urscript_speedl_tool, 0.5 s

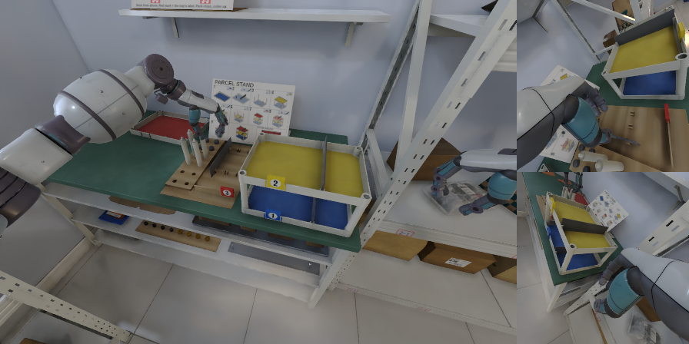R 461 362 307, 0 100 1, -42 0 91, 34, tips 22 30 154, 29 85 155, 6 85 154. L -178 391 649, 2 100 3, -92 3 -38, 40, tips 21 -28 153, 33 -88 154, 9 -88 154. Base. Head -1 42. Camera 592, 0 67 74, 100 0 0

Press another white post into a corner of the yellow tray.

speedl(in_tool([0.000, 0.000, 0.000, 0.00, 0.00, 0.00]), a=5) # right
rq_move(181) # right
set_thumb([0.000, 0.000, 0.000]) # right
set_index([0.000, 0.000, 0.000]) # right
set_middle([0.000, 0.000, 0.000]) # right
speedl(in_tool([-0.106, 0.107, 0.031, -0.05, 0.05, -0.23]), a=5) # left
rq_move(168) # left
set_thumb([0.000, 0.000, 0.000]) # left
set_index([0.000, 0.000, 0.000]) # left
set_middle([0.000, 0.000, 0.000]) # left
set_base([0.000, 0.000, 0.000])
set_head([0.00, 0.00])
